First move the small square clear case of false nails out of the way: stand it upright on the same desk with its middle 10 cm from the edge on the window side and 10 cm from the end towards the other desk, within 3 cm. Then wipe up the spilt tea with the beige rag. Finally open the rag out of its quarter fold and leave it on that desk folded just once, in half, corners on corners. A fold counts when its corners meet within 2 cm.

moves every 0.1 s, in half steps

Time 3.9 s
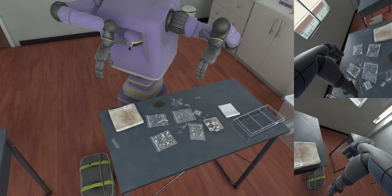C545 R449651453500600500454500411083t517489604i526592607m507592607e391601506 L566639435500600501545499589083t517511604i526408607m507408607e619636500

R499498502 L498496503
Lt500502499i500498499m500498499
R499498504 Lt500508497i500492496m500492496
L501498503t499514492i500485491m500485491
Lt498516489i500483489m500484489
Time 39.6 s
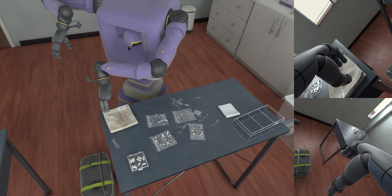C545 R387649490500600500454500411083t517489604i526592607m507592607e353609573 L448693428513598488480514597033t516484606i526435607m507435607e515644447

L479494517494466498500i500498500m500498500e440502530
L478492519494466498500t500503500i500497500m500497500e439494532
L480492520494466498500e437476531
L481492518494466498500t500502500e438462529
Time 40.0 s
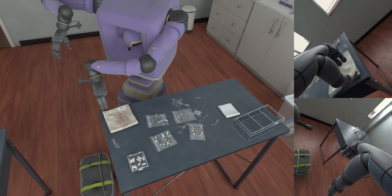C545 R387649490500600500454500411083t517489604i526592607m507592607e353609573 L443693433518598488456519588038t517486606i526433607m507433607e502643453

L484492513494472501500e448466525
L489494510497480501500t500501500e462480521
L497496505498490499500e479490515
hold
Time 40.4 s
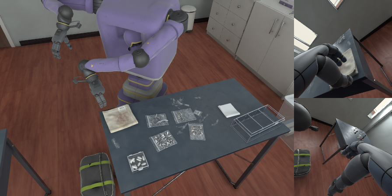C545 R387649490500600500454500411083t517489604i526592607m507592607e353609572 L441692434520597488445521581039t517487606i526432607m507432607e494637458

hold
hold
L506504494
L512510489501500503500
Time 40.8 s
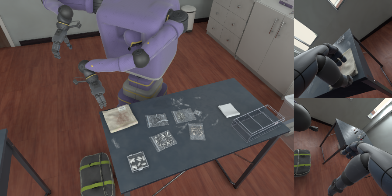C545 R387649490500600500454500411083t517489604i526592607m507592607e353609572 L441693433520597488446521581039t517487606i526432607m507432607e494638458

L518522480
L521530475
L519534479
L512532486499500502500
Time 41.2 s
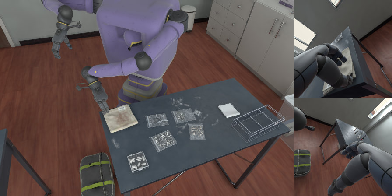C545 R388649490500600500454500411083t517489604i526592607m507592607e353609572 L444699429519597488445520581039t517487606i526432607m507432607e497641456

L506524494
L503514499
hold
L503500502
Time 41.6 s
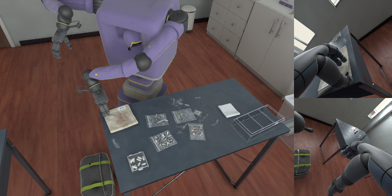C545 R387649490500600500454500411083t517489604i526592607m507592607e353609573 L445703428518598488445520581039t517487606i526432607m507432607e497643457

hold
hold
hold
hold
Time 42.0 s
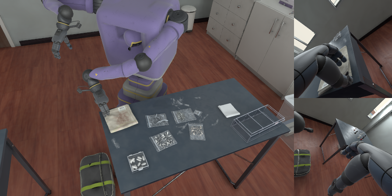C545 R387649490500600500454500411083t517489604i526592607m507592607e353609572 L445703428518598488445520581039t517487606i526432607m507432607e497643457

L502500501
L502504501
L503508502
L503508502
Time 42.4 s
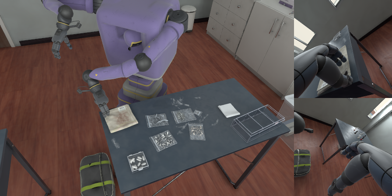C545 R387649490500600500454500411083t517489604i526592607m507592607e353609572 L445704428518598488445520581039t517487606i526432607m507432607e497643458

L504496501
L504496501
hold
hold
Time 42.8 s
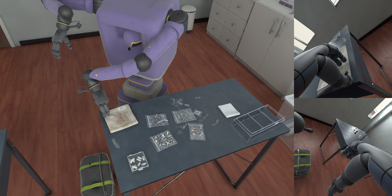C545 R387650490500600500454500411083t517489604i526592607m507592607e353609572 L445704428518598488445520581039t517487606i526432607m507432607e497643458

Lt500501500
hold
hold
L503492502
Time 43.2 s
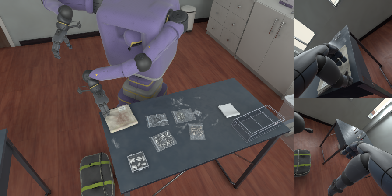C545 R387649490500600500454500411083t517489604i526592607m507592607e353609572 L445704428518598488445520581040t517488606i526432607m507432607e497643458

L503490502t500495500i500505500m500505500
L503492499
Li500505500m500505500
Lt500496500i500505500m500505500
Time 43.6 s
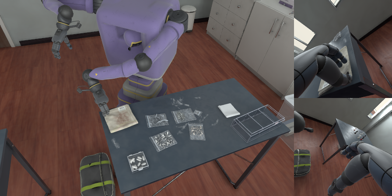C545 R387649490500600500454500411083t517489604i526592607m507592607e353609572 L445703428518598488445520581030t517483606i526437607m507437607e497643457

Lt500496500i500505500m500505500
Lt500496500i500505500m500505500
Lt500496500i500505500m500505500
Lt500496500i500505500m500505500
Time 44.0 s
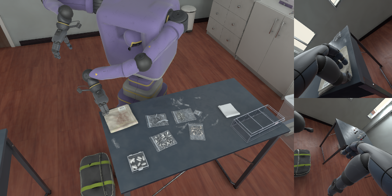C545 R387649490500600500454500411083t517489604i526592607m507592607e353609573 L445703428518598488445520581020t517479606i526443607m507443607e497643457

Lt500495500i500505500m500505500
Li500505500m500505500
Lt500495500i500505500m500505500
Lt500495500i500505500m500505500
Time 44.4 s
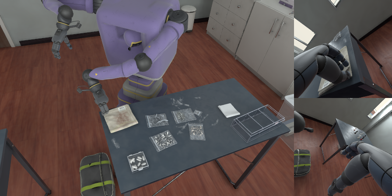C545 R387649490500600500454500411083t517489604i526592607m507592607e353609573 L445703428518598488445520581009t517474606i526449607m507449607e497643457

Lt500495500i500505500m500505500
Lt500495500i500505500m500505500
Lt500495500i500505500m500505500
Lt500495500i500505500m500505500
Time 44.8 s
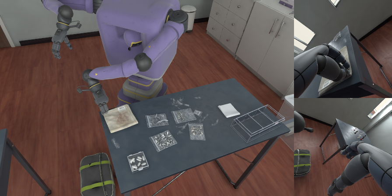C545 R387649490500600500454500411083t517489604i526592607m507592607e353609572 L445703428518598488445520581000t517470606i526454607m507454607e497643457

Lt500494500i500505500m500505500
Lt500493500i500505500m500505500
Lt500491498i500504498m500503498
Lt502479492i500514493m500509496
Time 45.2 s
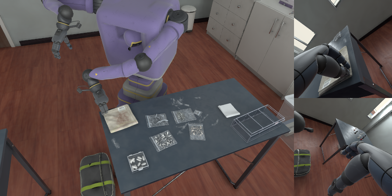C545 R387649490500600500454500411083t517489604i526592607m507592607e353609572 L445703428518598488445520581000t517468607i526456608m507456608e497643457

Lt504467483i500522486m500514492
Lt505464480i500525484m500516492
Lt505465480
Li500523484
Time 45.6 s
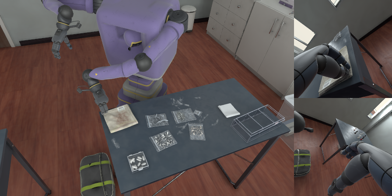C545 R387649490500600500454500411083t517489604i526592607m507592607e353609572 L445703428518598488445520581000t516466606i526458607m507458607e497643457

hold
hold
hold
hold
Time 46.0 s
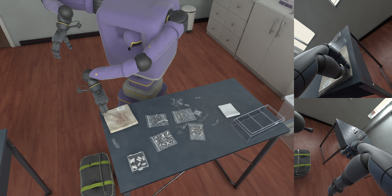C545 R387649490500600500454500411083t517489604i526592607m507592607e353609572 L445703428518598488445520581000t516466606i526458607m507458607e497643457

hold
hold
hold
L507492500
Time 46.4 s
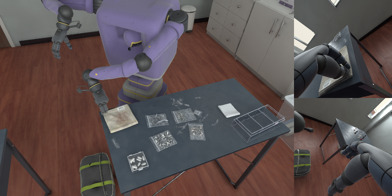C545 R387649490500600500454500411083t517489604i526592607m507592607e353609572 L445703428518598488445520581000t516466606i526458607m507458607e497643457

L514486497
L523476494
L530468491
L533464490
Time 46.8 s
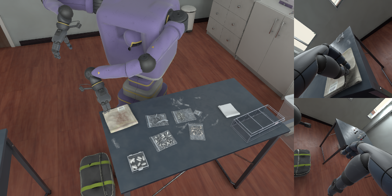C545 R387649490500600500454500411083t517489604i526592607m507592607e353609572 L449699427518598488445520581000t516466606i526458607m507458607e502641453

L535464490e529472471
L535464490e526462471
L533466490501500498500e523460476
L525474495e515470484
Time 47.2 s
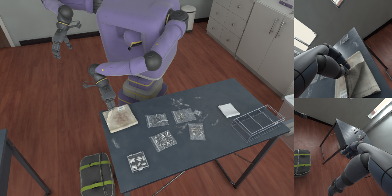C545 R388649490500600500454500411083t517489604i526592607m507592607e353609573 L456691424519597488445521581000t516466606i526458607m507458607e508634447

L517482497e509480489
L508490498e503490495
hold
hold
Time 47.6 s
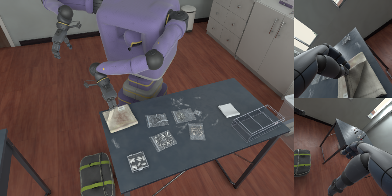C545 R387650490500600500454500411083t517489604i526592607m507592607e353609572 L457689423519597488445520581000t516466606i526458607m507458607e510631445

hold
L512498496
L523500491e514488493
L540500483e526478486
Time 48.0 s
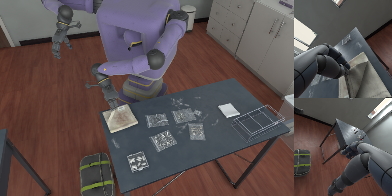C545 R387649490500600500454500411083t517489604i526592607m507592607e353609573 L460690422519597488446521581000t516466606i526458607m507458607e511630444

L551500476e539484480
L559504472e548486478
L560504470e546478480
L556502465499504502500e549476484
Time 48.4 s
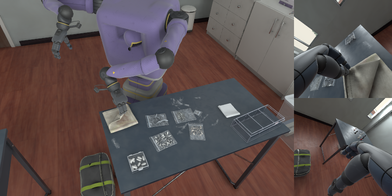C545 R387650490500600500454500411083t517489604i526592607m507592607e353609573 L471691416519597488445521581000t516466606i526458607m507458607e521625439

L551506459499510504500e552486486
L543508452501516506500
L535510446501518506500
L522506440500520507500
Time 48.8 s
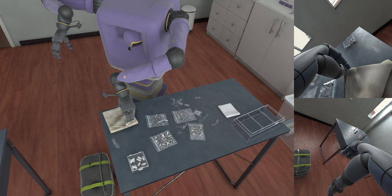C545 R388649490500600500454500411083t517489604i526592607m507592607e353609573 L480693404513598487455518587000t516466606i526458607m507458607e532623437

L514504438500522507500
L506504437500524507500
L498504437502524508500
L491506437502524508500
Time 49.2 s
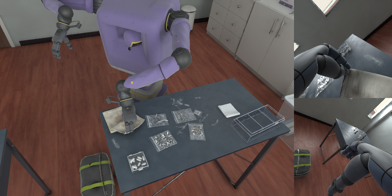C545 R388649490500600500454500411083t517489604i526592607m507592607e353609573 L480695390505599486470515594000t516466606i526458607m507458607e539623436

L487510439502524508500
L481514442502524508500
L474516445502524508500
L472518448503522507500
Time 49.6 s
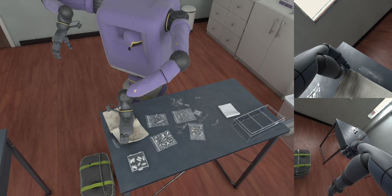C545 R388649490500600500454500411083t517489604i526592607m507592607e353609573 L475699377498599488487512598000t516466606i526458607m507458607e538627436

L474518452501518506500
L479516462501514506500
L486514474501510503500
L494510487499504502500
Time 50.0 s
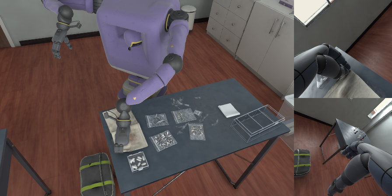C545 R388649490500600500454500411083t517489604i526592607m507592607e353609573 L470703369494599490496510599000t516466606i526458607m507458607e531632438

L499504494
hold
L501498503
hold
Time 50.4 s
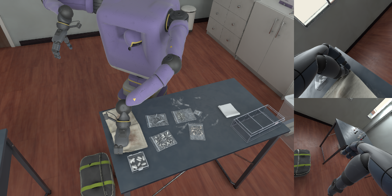C545 R388649490500600500454500411083t517489604i526592607m507592607e353609573 L470703369494599489495511599000t516466606i526458607m507458607e530633439

hold
hold
hold
hold
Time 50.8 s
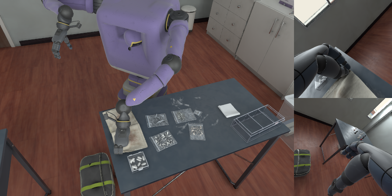C545 R388649490500600500454500411083t517489604i526592607m507592607e353609573 L470703369494599489495511599000t516466606i526458607m507458607e530633439

hold
hold
hold
L504496501
